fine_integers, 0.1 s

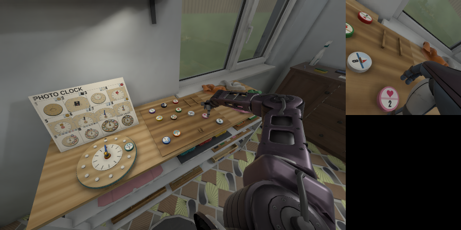R 517 -531 54, 0 0 -100, 85 -53 0, 63, tips 12 2 105, 20 77 106, 5 77 105, -8 34 56, -18 32 51. Base. Camera 123 -45 556, 64 -37 -67, -50 -87 0
51701,-53134,5422,27447,15229,-39,6304,1250,163,10470,2020,7735,10574,523,7719,10530,-790,3416,5562,-1780,3239,5053,0,0,0

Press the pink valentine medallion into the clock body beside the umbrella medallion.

51762,-53038,5359,27409,15254,-79,6272,1264,189,10465,2018,7753,10572,521,7737,10531,-790,3416,5567,-1766,3240,5064,1,13,2
